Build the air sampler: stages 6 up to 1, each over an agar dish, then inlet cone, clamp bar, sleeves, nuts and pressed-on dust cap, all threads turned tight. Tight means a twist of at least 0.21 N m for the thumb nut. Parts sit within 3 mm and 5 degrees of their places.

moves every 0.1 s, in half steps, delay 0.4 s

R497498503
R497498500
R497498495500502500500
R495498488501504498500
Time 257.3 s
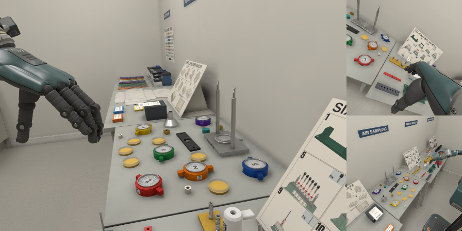C518 R453531333499600501600501507096t515488623i521606624m504606625r487607622l472604602e365469279

R494494479500506497500
R493494472501508498500
R489494467501510498500e476540476
R488496463503510497500e474550472
R486498461504510498500e474556472
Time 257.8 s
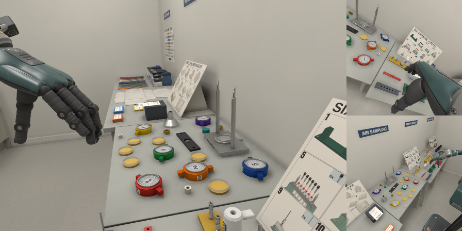C518 R453531331500600501600500506096t515488623i521606624m504606625r487607622l472604602e364470278

R486502464506512500500e478560473
R487506470506510500500e483568474
R489510477504508501500e491572476
R491512486504506501500e500576479
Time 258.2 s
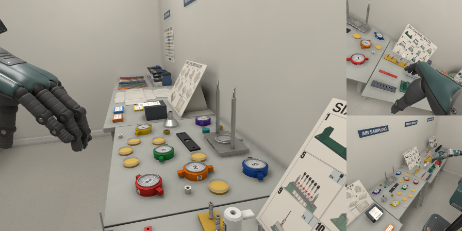C518 R451530324501600503600499499096t515488623i521606624m504606625r487607622l472604602e359477274

R495512496504502501500e510576482
R498512506504498501500e521574489
R502510515503496503500e532566494
R506508524500494503500e540554497
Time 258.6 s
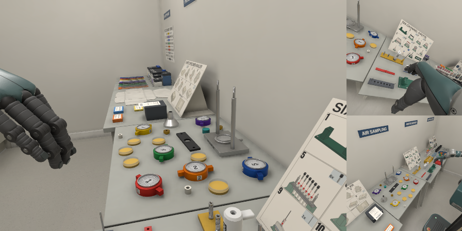C518 R449532317502600507600499492096t515488623i521606624m504606625r487607622l472604602e355491268

R509504529499494502500e544548501
R508500534497492500500e546540503
R509496535494490500500
R508492536494490500500e550522509
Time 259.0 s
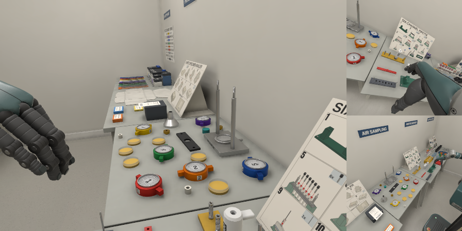C518 R448534318501599511600500492096t515488623i521606624m504606625r487607622l472604602e360507265

R509490535494490500500e540498509
R508486531493492499500e532492506
R505488528493492499500
R503490524494494498500
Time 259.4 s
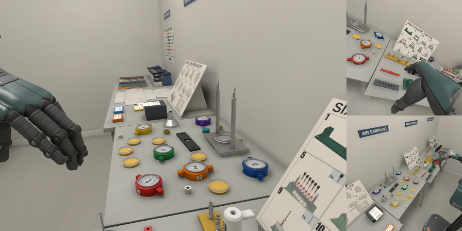C518 R451535324500600508600501498096t515488623i521606624m504606625r487607622l472604602e371518267

R501492517494496498500
R501494511e509498502
Re500496500
R497496503
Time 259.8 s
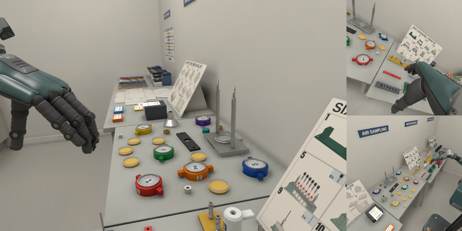C518 R453533330499600503600501505096t515488623i521606624m504606625r487607622l472604602e380519269

hold
hold
hold
hold
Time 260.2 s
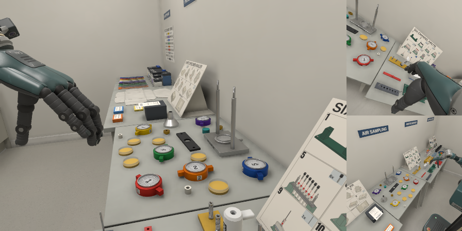C518 R453532332500600501600500507096t515488623i521606624m504606625r487607622l472604602e384519270

hold
R496498505
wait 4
R499490502e494488498
R499478502e494476498
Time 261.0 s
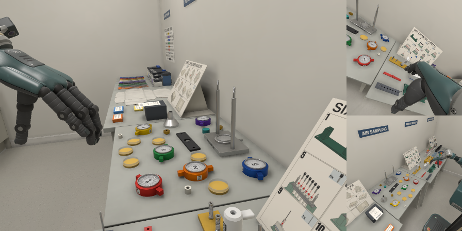C518 R453531333500600501600500507096t515488623i521606624m504606625r487607622l472604602e384519270

R497466503e496470499
R497458503e499462502
R497448503e500454500
R497454503e497458500
R497458503e496460499
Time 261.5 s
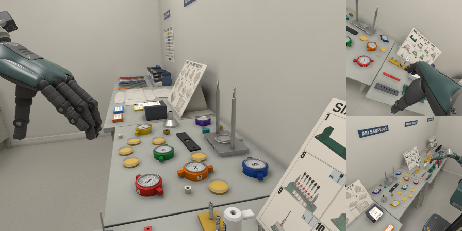C518 R453528333500600501600500507096t515488623i521606624m504606625r487607622l472604602e384517270

R499456502e496456499
R497454500e494452500
R496452502e494454498
R497452503e496454499
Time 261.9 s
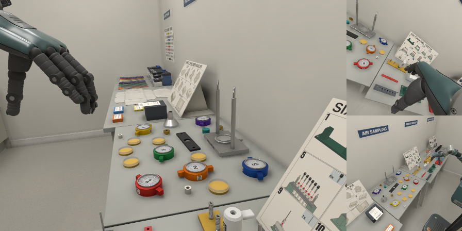C518 R453519333500600501600500507096t515488623i521606624m504606625r487607622l472604602e385508271

R497456503e496454499
R499462502e494458500
R499460502e494460498
R497458503e496460499
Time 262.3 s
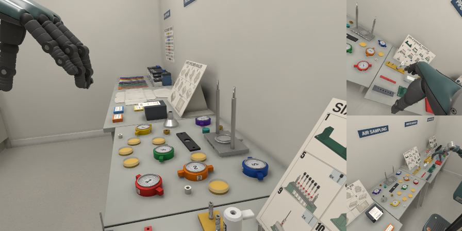C518 R453508333500600501600500507096t515488623i521606624m504606625r487607622l472604602e385499271

R497456503e494458498
R497454503e494454498
R497456503e493454496
R497466503e491460498
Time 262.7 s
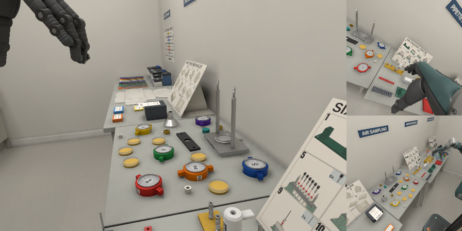C518 R453500333500600501600500507096t515488623i521606624m504606625r487607622l472604602e385490271

R497478503e488468495
hold
hold
R499498502
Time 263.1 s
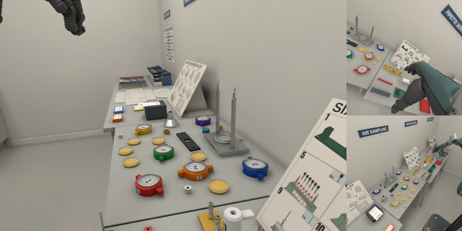C518 R453491333500600501600500507096t515488623i521606624m504606625r487607622l472604602e385480271

hold
hold
B500500501
B504501507
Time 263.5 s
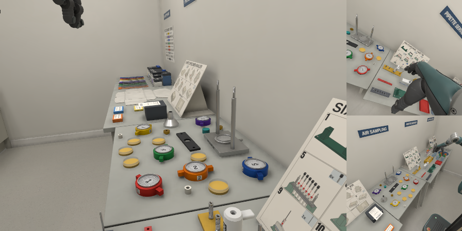C518 R453489333500600501600500507096t515488623i521606624m504606625r487607622l472604602e384476270

B511502519
B519504534
B526506547
B533508558
B537510566
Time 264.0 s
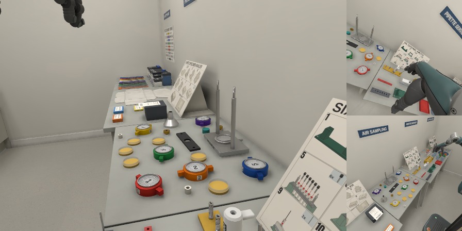C518 R453489333500600501600500507096t515488623i521606624m504606625r487607622l472604602e385476271

B540511571
B541512574
B541511575
B540511573
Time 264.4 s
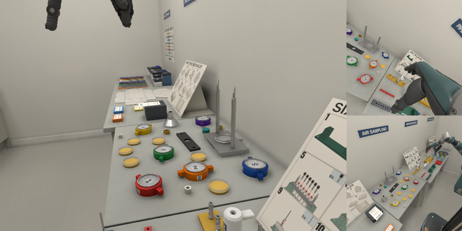C518 R470489352500600501598500520096t515488623i521606624m504606625r487607622l472604602e410476282

B538510568
B533509560
B527507550
B521505538
